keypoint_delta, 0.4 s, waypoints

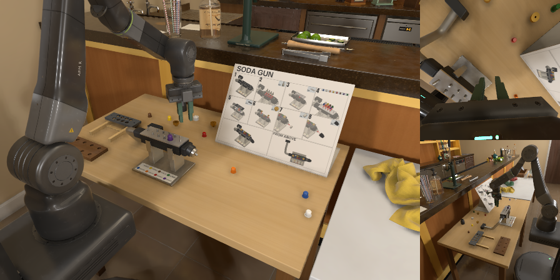R -92 492 917, 0 100 -1, 94 1 34, 22. Base. Camera 1416, -1 54 84, 100 2 0

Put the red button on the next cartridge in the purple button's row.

R544546597503499496500499504 B500500500
